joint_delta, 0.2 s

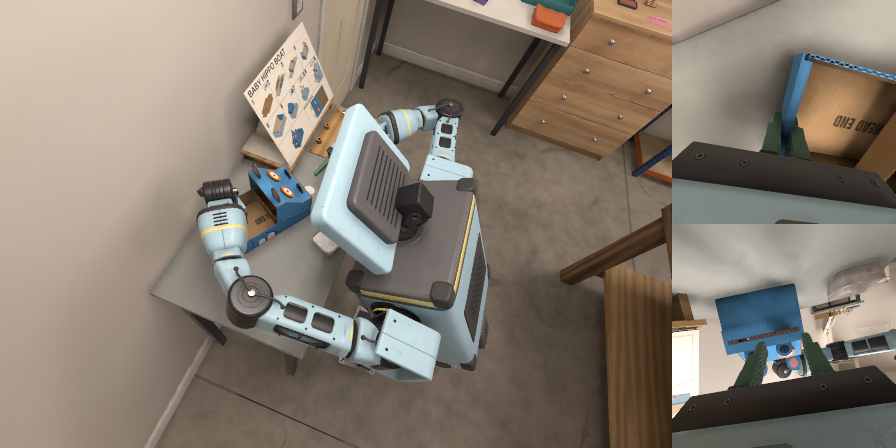R joints 118 91 -92 137 -46 25 -53, 416 -208 965, 39 86 -34, -91 41 -1, 48. L joints 133 12 -99 66 -78 88 23, 612 67 906, 0 0 -100, -50 -86 0, 9. Torso joints 330. Base. Camera 227 457 1881, 8 -49 -87, -93 -36 12

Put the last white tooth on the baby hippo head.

R526499541424558708438500 L500500501500500500499491 B500500500
